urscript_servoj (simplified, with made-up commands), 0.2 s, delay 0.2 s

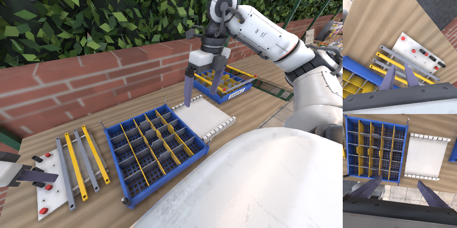R joints 94 77 -66 116 -76 114 47, 350 -370 295, 0 1 -100, -8 -100 -1, 128. L joints 99 49 -107 102 93 -67 7, 501 203 129, 14 -15 -98, 71 70 -1, 32. Torso joints 387. Base. Head -38 44. Camera 134 -51 559, 56 -45 -70, -62 -78 0
right: servoj([1.6371, 1.3463, -1.1486, 2.0260, -1.3213, 1.9936, 0.8224])
right: rq_move(0)
left: servoj([1.7311, 0.8521, -1.8738, 1.7773, 1.6219, -1.1612, 0.1172])
left: rq_move(192)
set_torso([0.387])
set_base([0.000, 0.000, 0.0000])
set_head([-0.6714, 0.7723])

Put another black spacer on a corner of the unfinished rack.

left: servoj([1.6255, 0.8023, -1.8736, 1.4164, 1.6185, -1.1420, 0.1704])
set_base([0.000, 0.000, -0.0003])
